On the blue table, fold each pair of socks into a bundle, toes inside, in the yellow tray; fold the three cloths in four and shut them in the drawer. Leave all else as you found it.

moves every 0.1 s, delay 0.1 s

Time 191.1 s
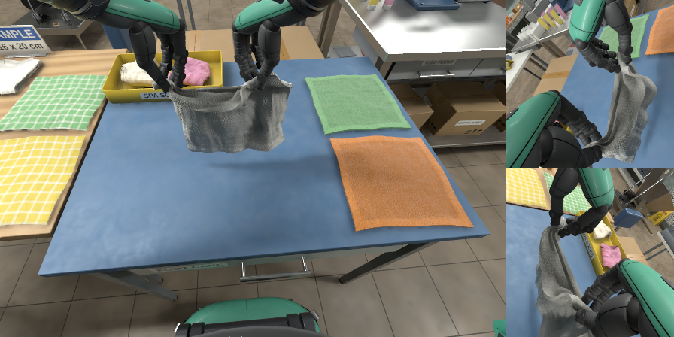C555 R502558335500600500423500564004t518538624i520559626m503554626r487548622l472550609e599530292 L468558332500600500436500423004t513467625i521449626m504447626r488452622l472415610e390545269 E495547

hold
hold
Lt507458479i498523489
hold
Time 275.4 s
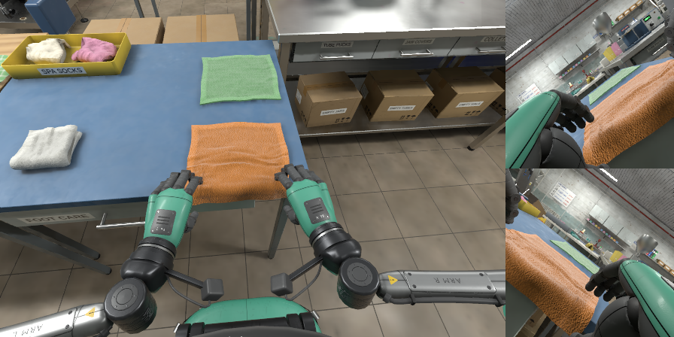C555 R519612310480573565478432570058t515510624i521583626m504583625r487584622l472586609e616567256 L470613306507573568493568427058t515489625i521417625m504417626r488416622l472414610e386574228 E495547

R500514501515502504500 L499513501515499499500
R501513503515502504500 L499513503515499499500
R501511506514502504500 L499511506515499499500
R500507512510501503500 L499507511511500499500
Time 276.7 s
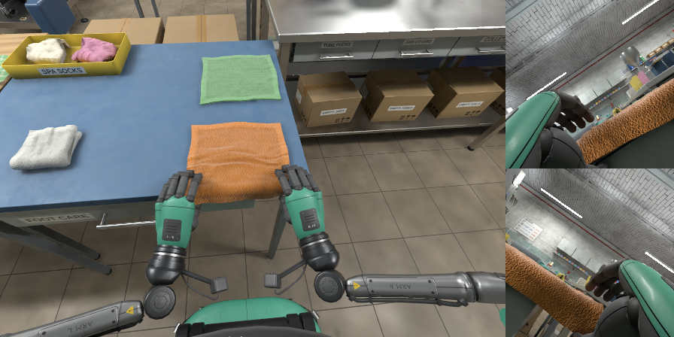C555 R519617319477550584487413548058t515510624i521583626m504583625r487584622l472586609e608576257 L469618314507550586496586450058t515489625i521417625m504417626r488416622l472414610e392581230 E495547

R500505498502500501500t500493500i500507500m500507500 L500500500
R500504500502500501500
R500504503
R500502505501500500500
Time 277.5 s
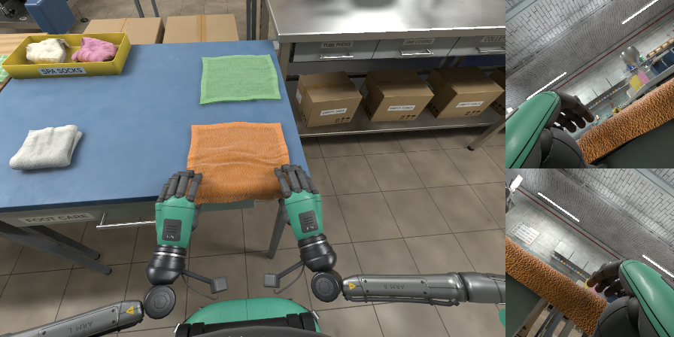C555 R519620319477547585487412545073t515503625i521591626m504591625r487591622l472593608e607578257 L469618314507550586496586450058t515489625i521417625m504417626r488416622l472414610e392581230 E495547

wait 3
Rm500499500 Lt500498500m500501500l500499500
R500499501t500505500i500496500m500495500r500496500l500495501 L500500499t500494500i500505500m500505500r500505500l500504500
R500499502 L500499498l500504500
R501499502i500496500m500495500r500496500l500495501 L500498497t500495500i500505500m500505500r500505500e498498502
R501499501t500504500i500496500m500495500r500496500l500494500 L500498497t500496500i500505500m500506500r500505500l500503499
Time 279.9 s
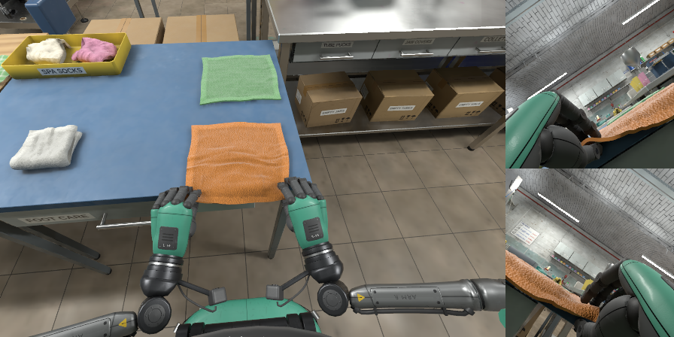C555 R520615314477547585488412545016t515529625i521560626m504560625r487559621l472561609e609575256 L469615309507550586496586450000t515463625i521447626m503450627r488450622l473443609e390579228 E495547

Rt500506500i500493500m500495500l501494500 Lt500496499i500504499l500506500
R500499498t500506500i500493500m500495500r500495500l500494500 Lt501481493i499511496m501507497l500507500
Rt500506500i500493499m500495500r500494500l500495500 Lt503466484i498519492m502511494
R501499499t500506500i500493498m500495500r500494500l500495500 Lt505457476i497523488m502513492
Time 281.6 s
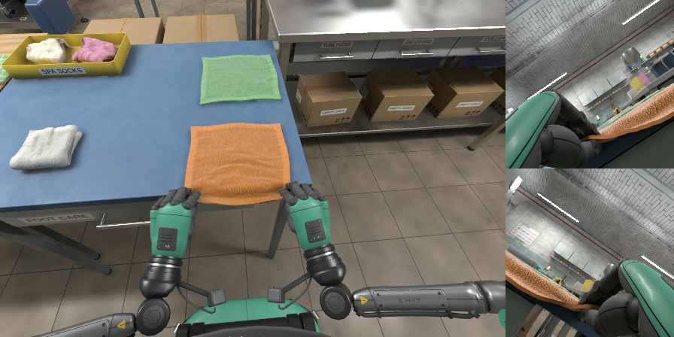C555 R520614313477548585487412546000t515541625i522551626m505550625r487547622l472549609e610574256 L469614309507551586496586449000t516460625i521449626m503453625r488453622l472451609e390579228 E495547

R501486506493499498500 L500486505495501500500m502511494
R501482509491499497500 L500482507493501501500
R500480511489498497500 L499481510491501501500
R499480514488498497500 L498481514489501501500t504461478m500512493
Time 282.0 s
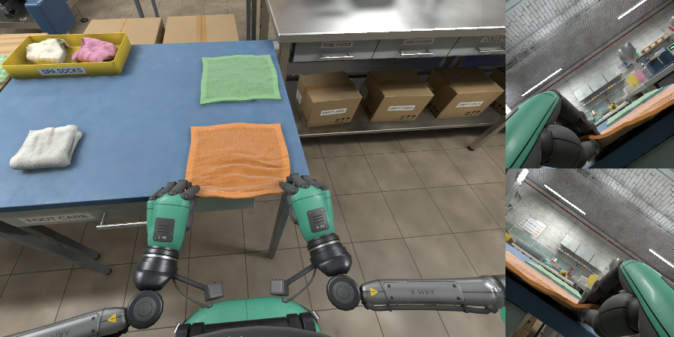C555 R520608316478559577484419557000t515541625i522551626m505550625r487547622l472549609e615568256 L469608312507559580495580441000t516460625i521449626m506452626r488453622l472451609e387575229 E495547

R499481517488499496500 L498481517488502501500
R498482520488499496500 L499482519487502501500
R498484521488499496500 L499484521487501502500
R498485522488499496500 L498486522487501502500
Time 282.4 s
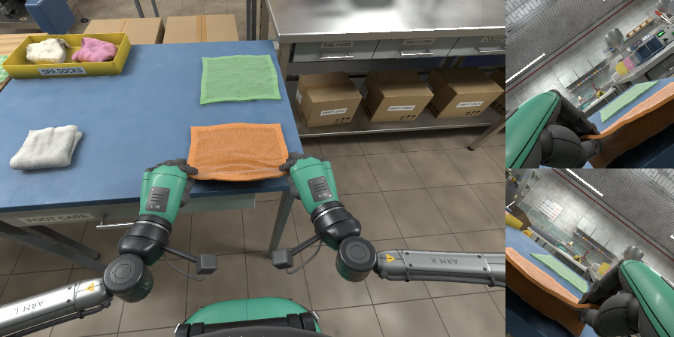C555 R520601324480573565478432570000t515541625i522551626m505550625r487547622l472549609e617562260 L468601320508573568492568427000t516459624i521449626m504452626r488453622l472451609e385571234 E495547

R498487521487499496500 L498487522487501502500i497524488e498489521
R497488520487498496500 L498488521487501502500
R498489519487498496500 L498489519486501502500
R498490518487499496500e496487518 L499491517486502501500
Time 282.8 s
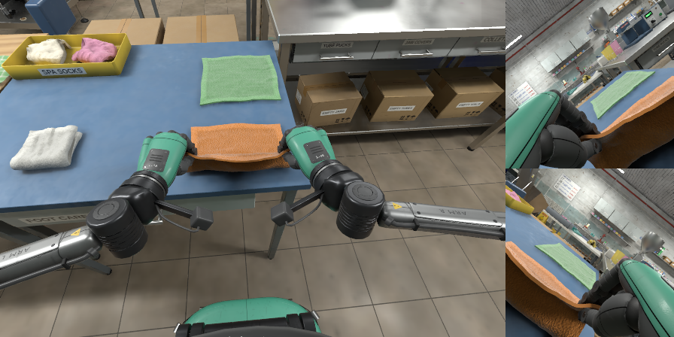C555 R519596332484585550473448581000t515541625i522551626m505550625r487547622l472549609e616557266 L467597328506585552489552416000t517459624i522448626m504452626r488453622l472451609e385567243 E495547

R499491517487499496500 L499491517486502501500
R499492516487499496500 L499492516486501502500
R498492515487499496500 L499492515487501502500
R498493515487499495500 L499493515487501502500
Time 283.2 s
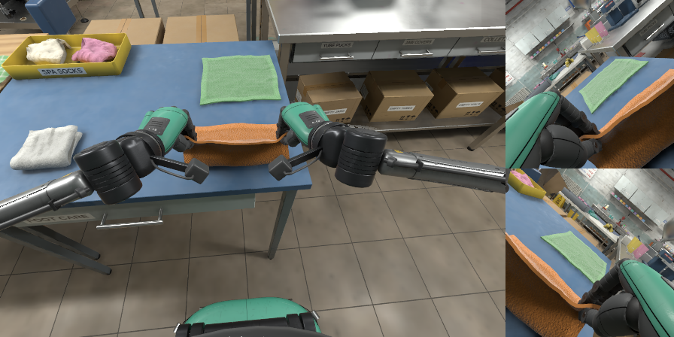C555 R518593339489594532469466589000t515541625i522551626m505550625r487547622l472549609e613553273 L467593335505594534486534407000t517458624i522448626m504452626r488453622l472451609e386564252 E495547

R498494515487499495500 L499495515486501502500
R498497515487499496500 L499496515486501503500
R498499515487499496500 L499499515487501502500
R499500515487500496500 L499501515487500502500
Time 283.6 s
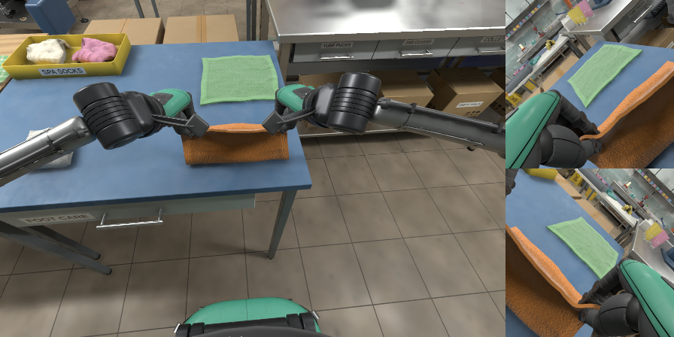C555 R517592345495599514466485593000t515541625i522551626m505550625r487547622l472549609e607550281 L466592340503599514483515403000t517458624i522448626m504452626r488453622l472451609e391562261 E495547

R499502514487500496500 L498502515486500501500
R499504514487500497500 L498503515486500501500
R498505515487500497500 L498505515487500500500
R498506515487500498500 L499507515487500500500
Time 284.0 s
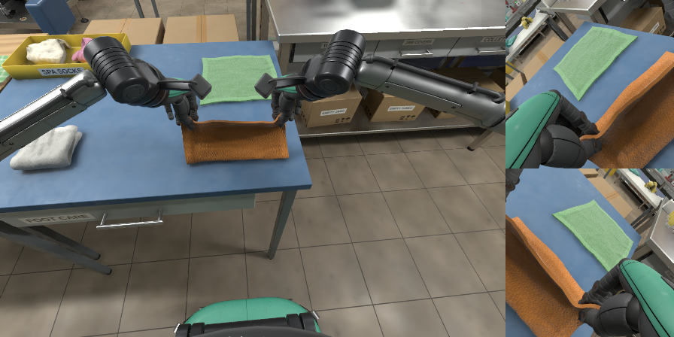C555 R517593350500600494465506594000t515541625i522551626m505550626r487547622l472549609e600549288 L466594346502600494483494402000t517458624i522448626m504452626r488453622l472451609e397561270 E495547

R499507517487500498500 L498508517487500500500
R499509518487500498500e478497516 L498508518487500500500
R498510521488500498500 L498510521487500500500
R498512522488500498500 L498512522488500500500
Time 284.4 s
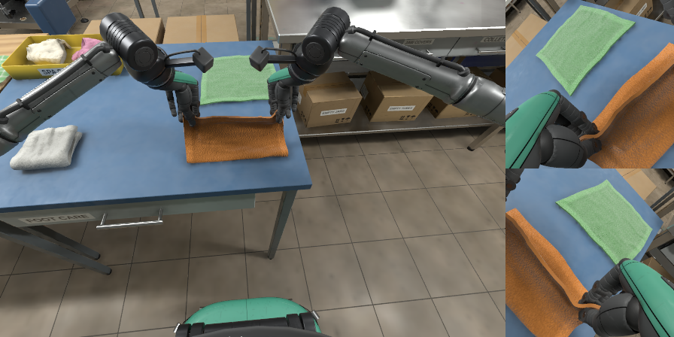C555 R516597357502597474466525590000t515541624i522551626m505550626r487547622l472549609e591548295 L465598353503597474483475405000t517458624i522448626m504452626r488453622l472451609e406560278 E495547

R498513522489500498500 L498513522489500500500
R499514522490500498500 L498514522490499499500
R499515521491500499500 L497516521491499499500
R499515520492501499500 L497516520492500500500
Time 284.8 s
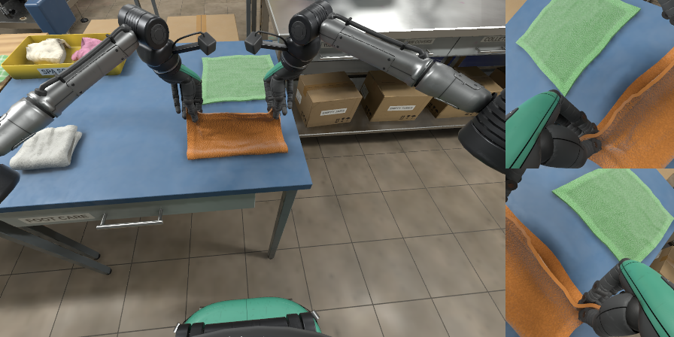C555 R515603366504591459466540585000t515541624i522551626m505550626r487547622l472549609e577549300 L464604362504591459482460410000t517458624i522447626m504452626r488453622l472451609e418558286 E495547

R499514518494501499500 L498514517493500500500
R500511515495500500500 L498511514495500500500
R500508511497500500500 L498508511497500500500
R500505507498500500500 L498506507498500500500
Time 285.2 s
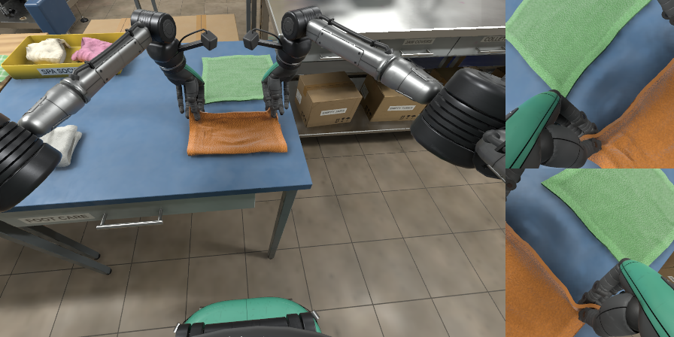C555 R515608371504587451466547581000t515541624i522551626m505550626r487547622l472549609e563549303 L464608367504587451482453414000t517458624i522447626m504452626r488453622l472451609e429554291 E495547

hold
hold
R501500500
L500500500
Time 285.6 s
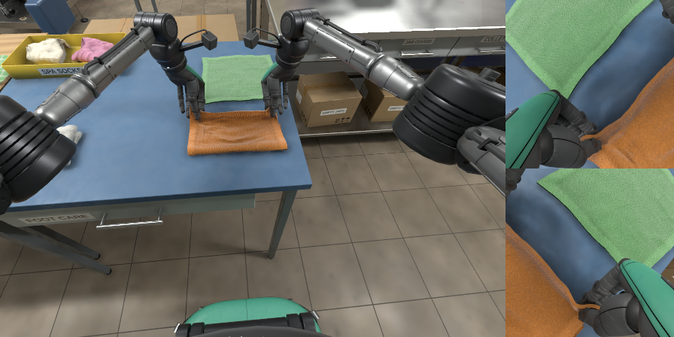C555 R515609373504587450466548581000t515541624i522551626m505550626r487547622l472549609e561549303 L464609368505587450482452414000t517458624i522447626m504452626r488453622l472451609e431553292 E495547

R500500500
hold
L499499499
R500496497502500500500 L500496497502500500500
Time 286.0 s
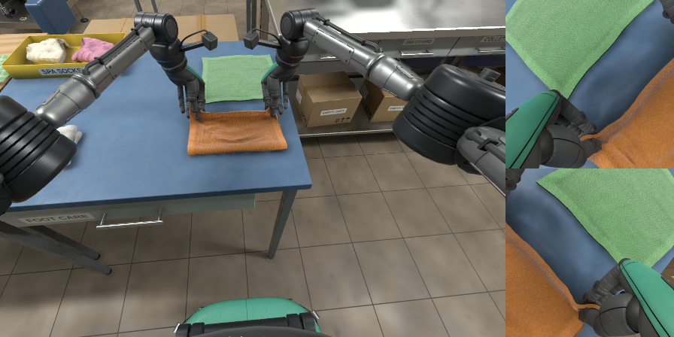C555 R515609373504587450466548581000t515541624i522551626m505550626r487547622l472549609e561549303 L464609369504587450482452414000t517458624i522447626m504452626r488453622l472451609e431553292 E495547

R501492494504500500500 L500493494503500500500
R502489489505500500500 L501488490505500500500e475504492
R502486486506500501500 L501485487507500501500
R502484482508500501500 L501484483509500501500
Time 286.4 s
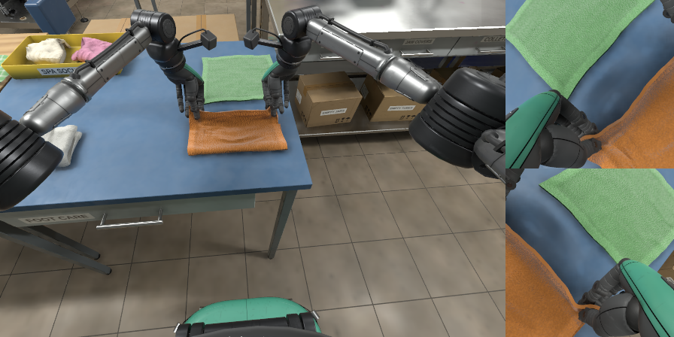C555 R515605370504590456466543584000t515541624i522551626m505550626r487547622l472549609e572549301 L464606366504590456482457412000t517458624i522447626m504452626r488453622l472451609e421555288 E495547

R502483480510500501500e537496490 L502484481509500500500
R502484478510500501500 L502484479509500500500
R502486477509500501500 L502485477510500501500
R502487477509500501500 L502486477510500501500
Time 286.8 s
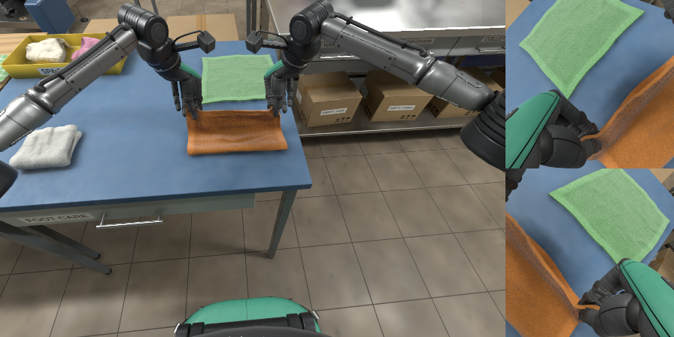C556 R516599362503595469466530589000t515541624i522551626m505550626r487547622l472549609e587548296 L465599358503595469483470406000t517458624i522448626m504452626r488453622l472451609e409558281 E495547

R502488476510500501500 L502488476510500501500
R503490475510500501500 L502490475510500500500
R503492475510500501500 L502492475510500500500
R502494477509500501500 L502494477509500501500
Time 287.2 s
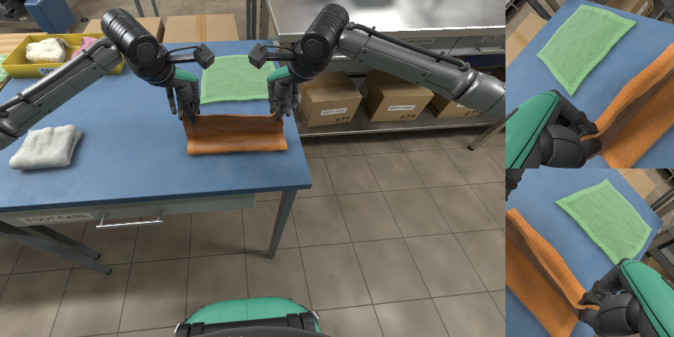C555 R517594352502599485466515593000t515541624i522551626m505550626r487547622l472549609e598548290 L465595349502599485483485403000t517458624i522448626m504452626r488453622l472451609e399559273 E495547

R501496480508500501500 L502496480508500501500
R501498486506499500500 L502497486506500500500
R501498491504499500500 L501499491504500500500
L500499496
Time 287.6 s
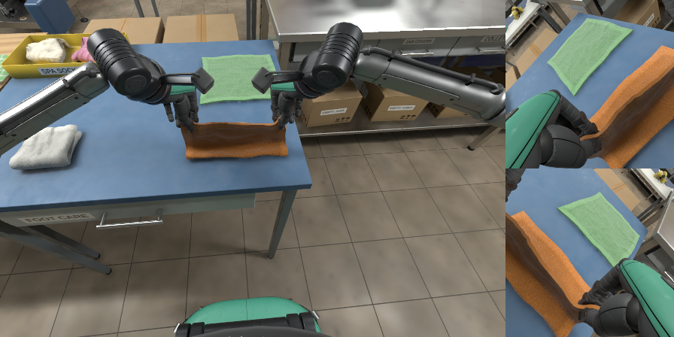C555 R517592346501600496465504594000t515541624i522551626m505550626r487547622l472549609e603548286 L466593342501600496483496401000t517458624i522448626m504452626r488453622l472451609e395560268 E495547

R500500498
hold
R500500500
hold
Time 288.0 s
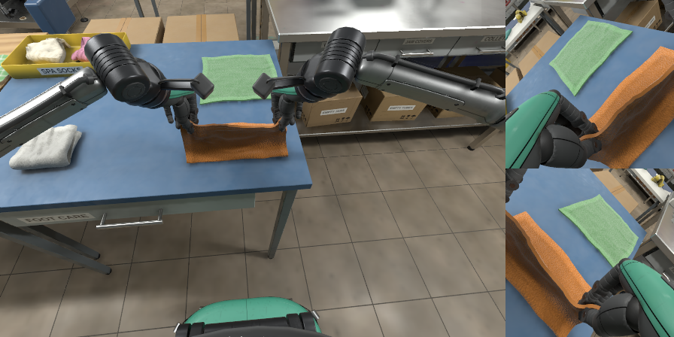C556 R517592345501600497465503594000t515541624i522551626m505550626r487547622l472549609e603548286 L466593341501600497483497401000t517458624i522448626m504452626r488453622l472451609e395560268 E495547

hold
hold
R500501503498500500500 L500501503498500500500
R500502506495500500500 L499503506495500500500
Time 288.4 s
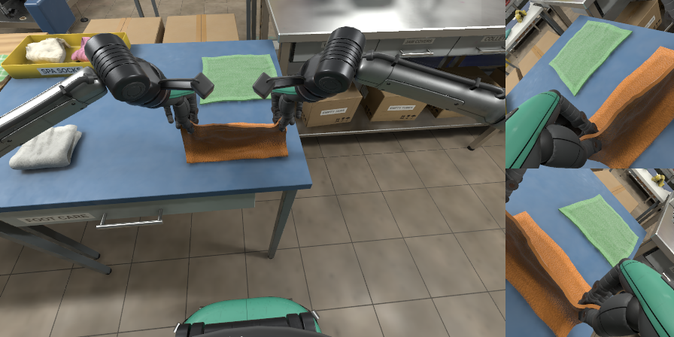C555 R517593345501600496465504594000t515541624i522551626m505550626r487547622l472549609e603548286 L466593342501600495483496401000t517458624i522448626m504452626r488453622l472451609e395560268 E495547

R499504510492500499500 L499505510492500500500
R499507513490500499500e487497511 L498506514491500499500
R499509515489501499500 L498509517489500499500
R499511516488501499500 L498511518487500499500
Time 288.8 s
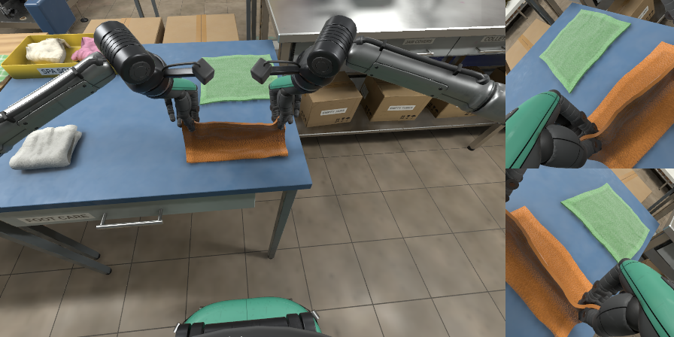C555 R517596350502598481466518592000t515541624i522551626m505550626r487547622l472549609e597548290 L466596346502598482483482403000t517458624i522448626m504452626r488453622l472451609e400560273 E495547

R499514516487500499500 L498514517487500499500
R499515517487500499500 L498515517487500499500
R498516516488500499500 L498516516488500499500
R499516515489500498500 L498517515489500499500
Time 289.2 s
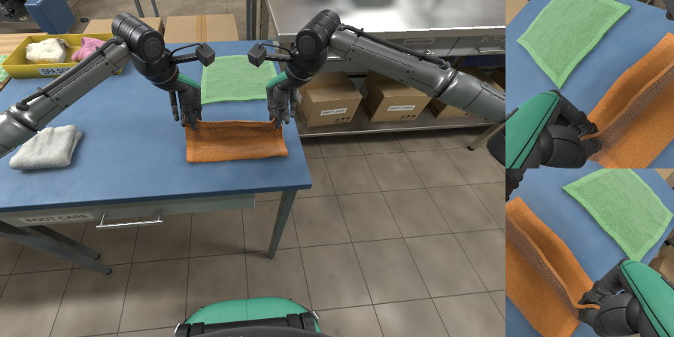C555 R516602356503593462466536587000t515541624i522551626m505550626r487547622l472549609e587549296 L465603353504593462482464409000t517458624i522447626m504452626r488453622l472451609e409560280 E495547

R499515512491500499500 L499516512490500499500
R500513510493500499500 L499514509492500500500
R500510507495500499500 L499510506495500500500
R500507504497500499500 L500506504497500500500
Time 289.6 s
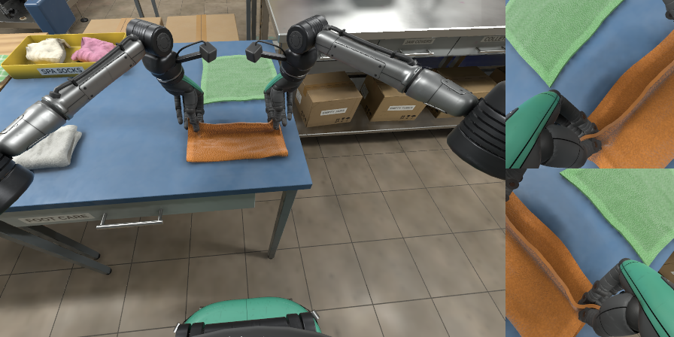C555 R516608360504587452466547582000t515541624i522551626m505550626r487547622l472549609e578551299 L465609357505587451482453414000t517457624i522447626m504452626r488453622l472451609e417559285 E495547

R500503502498500500500
R500501500
hold
L499500500
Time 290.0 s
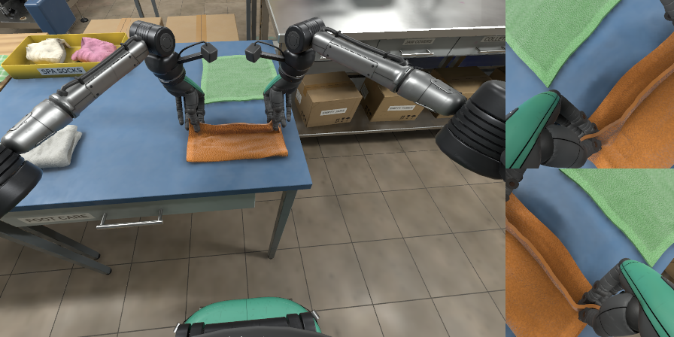C555 R516609360504586450466548581000t515542624i522551626m505550626r487547622l472549609e576551300 L465609357505587450482452414000t517457624i522447626m504452626r488453622l472451609e418559286 E495547

hold
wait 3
R500499501502500500500 L500499501501500500500
R500499503504500500500t504530485i497482492m500494496r500504500l499503500 L500499503503500500500t502472485i497518492m500507495r499496501l499496501
R500499504505500500500t501507495i499500498m499506499r499514501l498513501 L500499504506500500500t500495496i499501498m500492500r499489501l498487501e494498498
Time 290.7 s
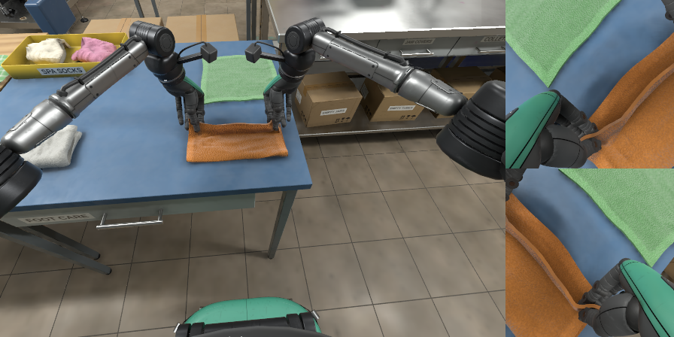C555 R516609361504588452466547582000t515541624i522551626m505551626r487547622l472549609e577551299 L465609358505587451482453414000t517457624i522447626m504452626r488453622l472451609e418559285 E495547

R500499505507500500500t500486500i499515500m499515500r500523502l499520501 L500499505507500501500t498515500i499491498m500478502r499480500l499481500e492499497
R499498506508500501500t500481500i499518500m500513499r500516500l501515500 L499497506508500501500t498520501i498484500m501482500r500485500l501485500e492500496
R499498507509500501500t501479501i499517499m500515500r501508498 L499498507509500501500t499521502i498483499m501486499r501492499l501491499
R499496507510500501500t500491500i499507499m500508500r501504499l502505499 L500496508510500501500t500509501i499490500m500495499r501494500l501494499
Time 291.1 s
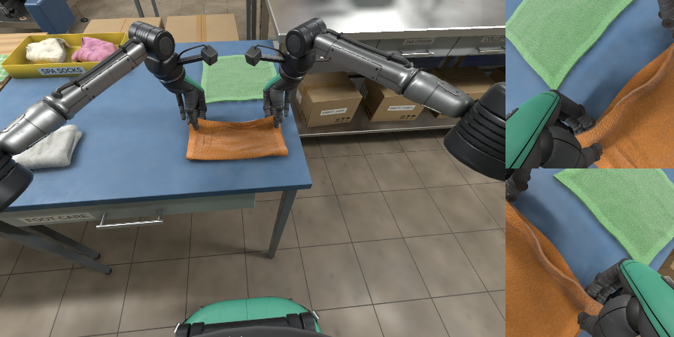C555 R516608364503593463466536587028t515525624i521569626m504566624r487568622l472568610e580551298 L464609361503593463482464408028t515475624i521432626m504432626r487434622l472432610e415559284 E495547

R500497506510500501500i500501500m500504501l501504499 L500496506510500500500t500502500i500498500
R500494506509500501500t500501500 L499493506510500500500r500497500
R499492505509500501500 L499492505509500501500t500499500
R499489504509500501500e509494498 L500490504508500501500
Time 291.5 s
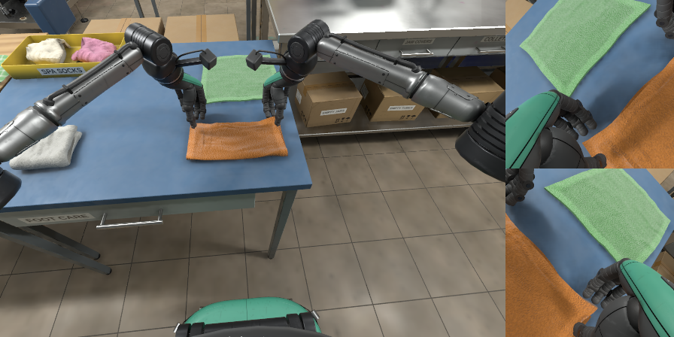C555 R515606367502597474466525591033t515523624i521570626m504570625r488571622l473572609e584551297 L464607364503597475483476405033t515477624i521429626m504429626r487430622l472428609e412560282 E495547

R500487503508500501500 L500487502508500501500
R501485501507500501500 L500485500508500500500
R500486497507499501500 L500486498507500500500
R500486495507499500500 L501486496507501500500
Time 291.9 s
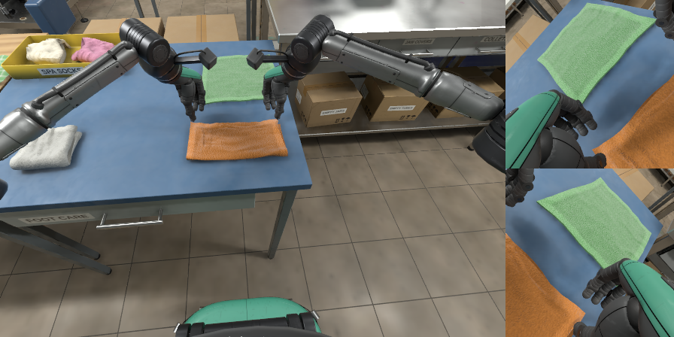C555 R515601369501599486465513593032t515523624i521570626m504570625r488571622l473572609e588549296 L464602365502599486483487402032t515477625i521430626m504429626r487430622l472428609e408559280 E495547

R500486494506498501500 L501486494506502501500
R501487492505498501500 L501488491505502501500
R501490491504498501500 L500489491504502500500
R500494493 L500493494
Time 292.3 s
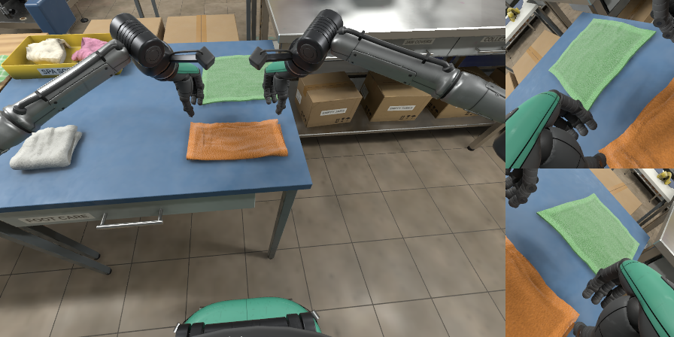C555 R516596366500600495463505593032t515523624i521570626m504570625r488571622l473572609e593548293 L464596363500600495481495402032t515477625i521430626m504429626r487430622l472428609e404559277 E495547

hold
R500499500500500500500 L501501500500500500500
hold
hold
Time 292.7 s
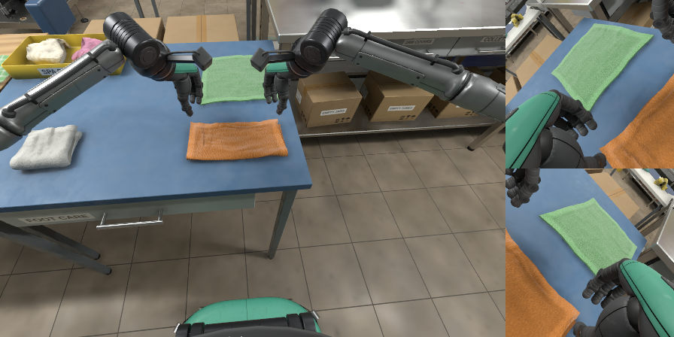C555 R516595365500600496462503593032t515523624i521570626m504570625r488571622l473572609e593548293 L464595362501600496480497402032t515477625i521430626m504429626r487430622l472428609e403559276 E495547

R506498498501499500500 L504499497501505500500t500502500i500498500m500498500r500498500l500498500
R511496496 L508499495501509500500t500508500i500493500m500493500r500492500l500492500
R513495495501498500500 L510499495501511500500t500513500i500487500m500488500r500488500l500487500
R513495495 L511499495501512500500t500516500i500484500m500484500r500486500l501487500
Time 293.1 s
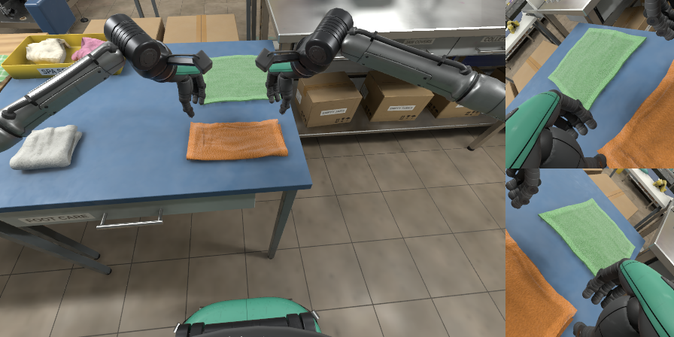C555 R519593364500600498461502592032t515523624i521570626m504570625r488571622l473572609e597547291 L466595361500600497472498404041t515481625i521425626m504425626r487424622l472422609e403559276 E495547

R513495495501499500500 L510500495501512500500t500517500i500483500m500483500r500483500l501487498
R512495494501499500500 L510500496501511500500t500518499i500483499m500483499r500482500l500488497
R512495494501498500500 L510500496500511500500t500517498i500487499m500483499r500483500l500487495
R512495494 L510500495500511500500t500512498i500492499r500491500l500490495
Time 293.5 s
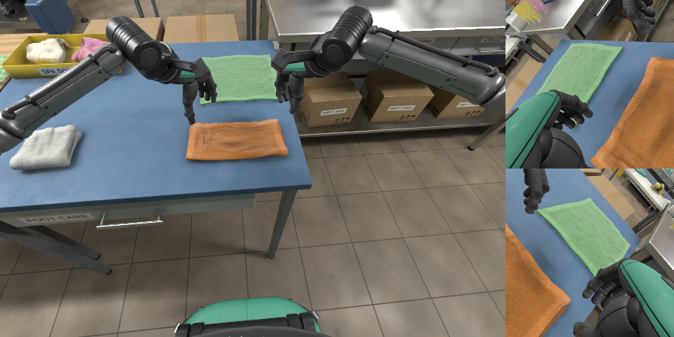C555 R524592362500600499459501591032t515523624i521570626m504570625r488571622l473572609e602546287 L471595359500600499455499410085t515503624i521402626m504403625r487402622l472404607e404559276 E495547

R512496494500499500500 L510499495501511500500i500494499r500494499l500493496
R511496493500499500500 L510500495501511500500e500497502
R511496493 L510500496500511499500l499497498
R511497493 L510499496500511499500r500499500
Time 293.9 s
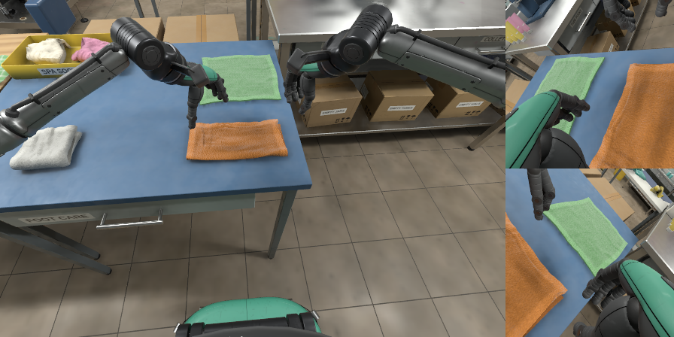C555 R529589359500600500457500591032t515523624i521570626m504570625r488571622l473572609e606545283 L476595357500600499440499420096t515512623i521394624m503394625r487394621l473398603e404559277 E495547

R511497493 L510499496501511500500
R510497493 L510500496501511500500
R510497493 L510503496500511500500
R510497492 L511505496500511499500
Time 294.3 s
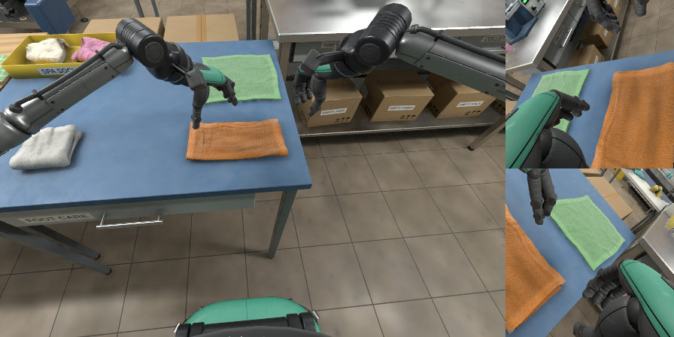C555 R534588356500600500458500591032t515523624i521570626m504570625r488571622l473572609e610544280 L480596356500600500427500432096t515512623i521394624m503394625r487393621l473399604e406559278 E495547

R510497492 L511507496500512499500
R510497492 L510508496500511500500
R509497491e509493490 L511510496500511500500
R508497491 L511512496500511500500
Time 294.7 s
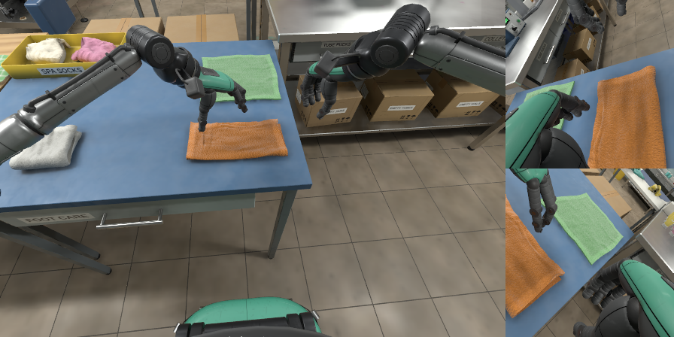C555 R538587353500600500458500591032t515523624i521570626m504570625r488571622l473572609e614542276 L484599354500600500418501443096t515512623i521394624m504394625r487393621l473399604e409561279 E495547

R509497491 L511513496500511499500
R508499490 L510514496500511500500
R508499492 L509513497500510500500
R506498493 L508510497500508500500
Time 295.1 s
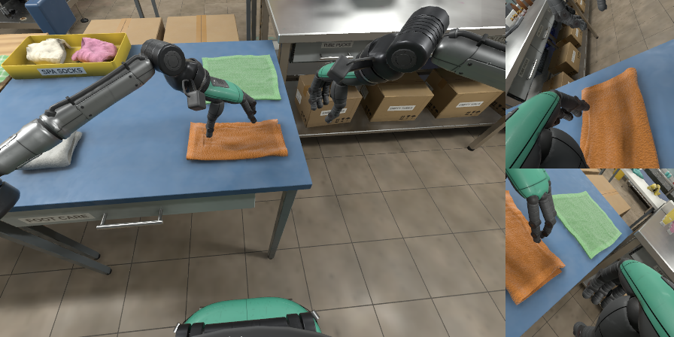C555 R541587349500600500458500591032t515523624i521570626m504570625r488571622l473572609e617541271 L489605353501600500409501458096t515512623i521394624m504394625r487393621l473399604e413563281 E495547

R504498495 L506507498500506500500
R503499496 L504505499500504500500
hold
hold
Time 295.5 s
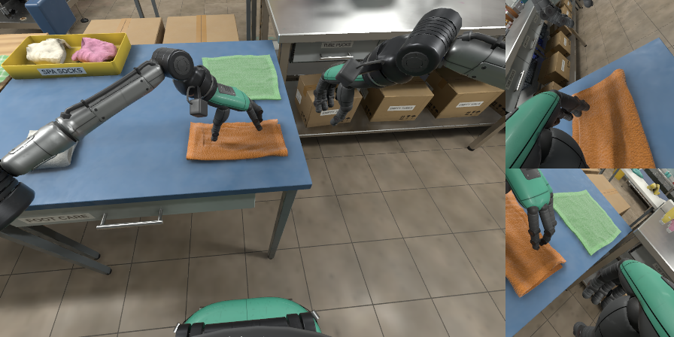C555 R543586347500600500458500591032t515523624i521570626m504570625r488571622l473572609e618541270 L491608352501600500406501465096t515512623i521394624m503394625r487393621l473399604e415564281 E495547

hold
L500500499
hold
hold
L500499500
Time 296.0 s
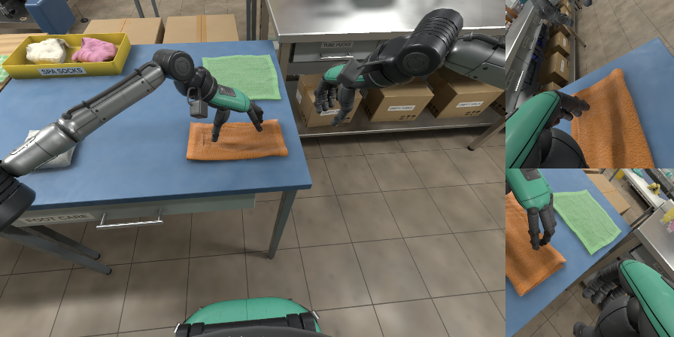C555 R543586347500600500458500591032t515523624i521570626m504570625r488571622l473572609e618541270 L491608352501600500406501465096t515512623i521394624m503394625r487393621l473398604e415564281 E495547

hold
hold
hold
hold
hold
L500500500
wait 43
L500501500
L500504500
L500507500
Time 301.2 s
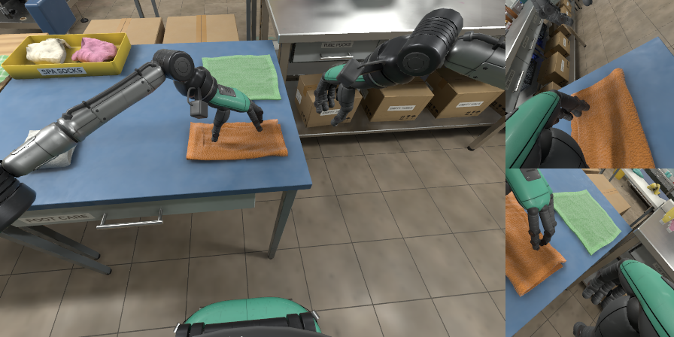C555 R543586347500600500458500591032t515523624i521570626m504570625r488571622l473572609e618541270 L491609352501600500406501465096t515512623i521394624m503394625r487393621l472397603e415564281 E495547

L500508500
L500508499
L500508499
L500506500
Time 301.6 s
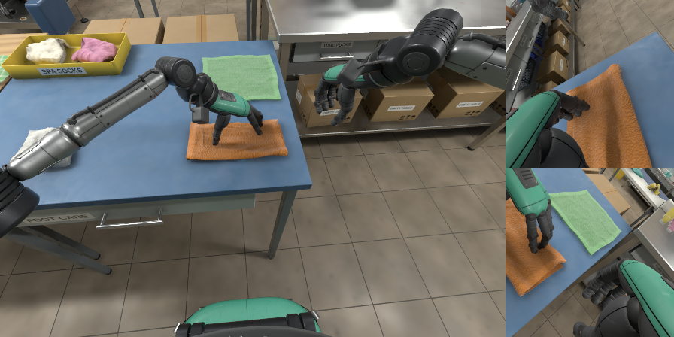C555 R543586347500600500458500591032t515523624i521570626m504570625r488571622l473572609e618541270 L491612352501600500406501465096t515512623i521394624m504394625r487393621l472397603e415566281 E495547

L500504500
Lm501499500
hold
L500502500500501500500i499500500
Lm500499501
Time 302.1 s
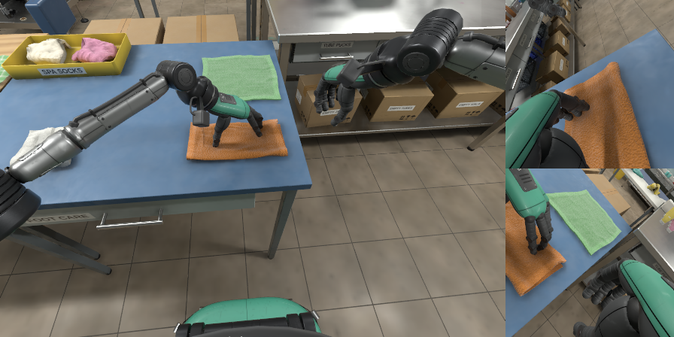C555 R543586347500600500458500591032t515523624i521570626m504570625r488571622l473572609e618541270 L491613352501600500406501465096t515512623i521394624m504394625r487393621l472397603e415566281 E495547

L500501500500500500500
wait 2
Lt499499500
hold
Lt499498500
hold
Lt500497500m500500499
Lt501496501
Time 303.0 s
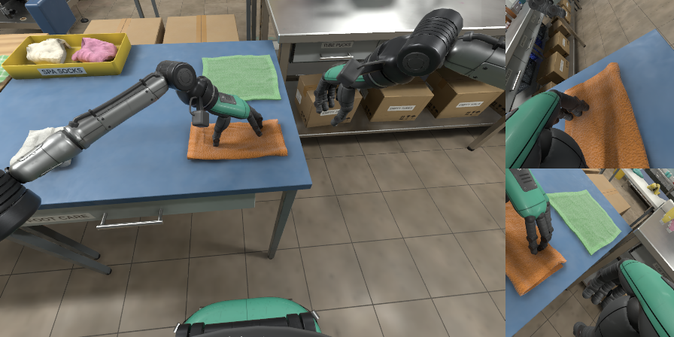C555 R543586347500600500458500591032t515523624i521570626m504570625r488571622l473572609e618541270 L491613352502600501406502465096t515510622i521394624m504393625r487393621l472397603e415566281 E495547

Li501500500
L499501499500499500500
L497501499500497500500
L494502499499495500500
L490502499499492500500t501499500m500500501
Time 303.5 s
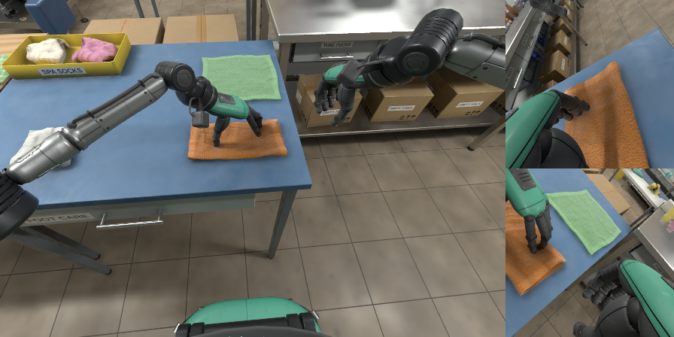C555 R543586347500600500458500591032t515523624i521570626m504570625r488571622l473572609e618541270 L490613352502600501408502462096t515508623i522395624m504393625r487393621l472397603e414566280 E495547

L487501498500490500500t501500500
L485501498500488500500i499499500m500501501
L484502498500487500500
L484502498500487500500
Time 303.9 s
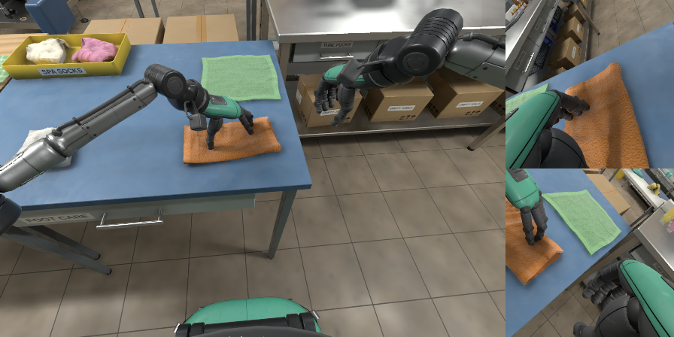C555 R543586347500600500458500591032t515523624i521570626m504570625r488571622l473572609e618541270 L485613351502600501415502447096t516507623i521394624m504393625r487393621l472397603e409567276 E495547

L485502498500488500500e486497492
L484502498499488500500m499502500
L483501498499487500500
L483502498500487500500
